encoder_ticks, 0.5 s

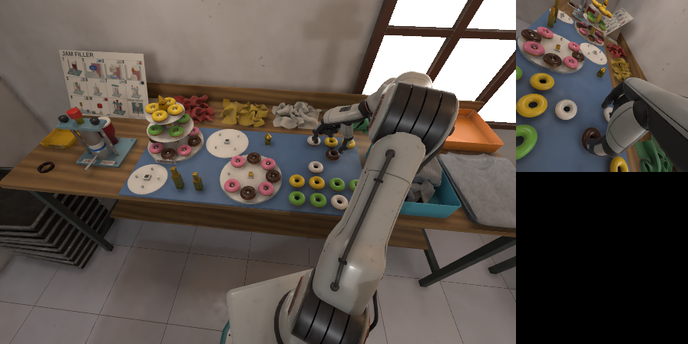R joints 41 39 80 20 77 -127, 620 -302 84, 0 1 -100, 71 70 1, 56, tips 21 13 177, 22 119 178, 8 61 105, -14 57 94, -30 55 84. Torso joints 463. Base. Camera 17 136 726, 63 -15 -76, -23 -97 0
2513,2489,2953,2278,2928,606,56,21,13,177,22,119,178,8,61,105,-14,57,94,-30,55,84,463,0,0,2048

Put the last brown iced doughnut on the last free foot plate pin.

2536,2530,2904,2259,2950,588,56,21,13,177,22,119,178,8,61,105,-14,57,94,-30,55,84,463,0,0,2048
